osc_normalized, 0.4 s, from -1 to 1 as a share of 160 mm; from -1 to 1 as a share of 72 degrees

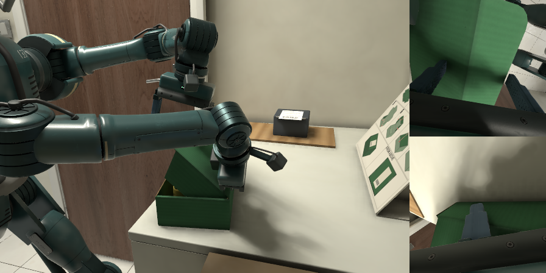R 603 83 61, -1 57 -82, 2 -82 -57, 0. L 467 91 170, -26 -2 -96, -96 -9 26, 100. Base. Camera 692 -508 382, -25 91 -33, 97 25 -3

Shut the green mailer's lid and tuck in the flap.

[-0.045, -0.004, -0.002, -0.001, 0.001, 0.034, 1.00, 0.012, 0.002, -0.217, 0.022, -0.214, -0.001, -0.81, 0.000, 0.000, 0.000]
